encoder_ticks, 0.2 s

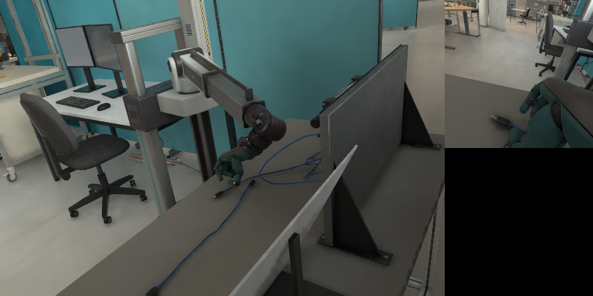R joints 23 84 308 -37 -111 163, 654 -413 33, -2 -47 -88, -100 4 0, 10, tips 18 27 104, 18 68 106, 6 36 86, -9 32 79, -18 32 70. Torso joints 633. Base. Camera 1387 -1028 592, -69 59 -42, 69 70 -15
2313,3005,308,1622,789,3904,10,18,27,104,18,68,106,6,36,86,-9,32,79,-18,32,70,633,0,0,2048

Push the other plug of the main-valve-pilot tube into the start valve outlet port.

2329,2991,312,1622,806,3907,10,18,27,104,18,69,105,6,36,86,-8,31,77,-18,33,70,633,0,0,2048
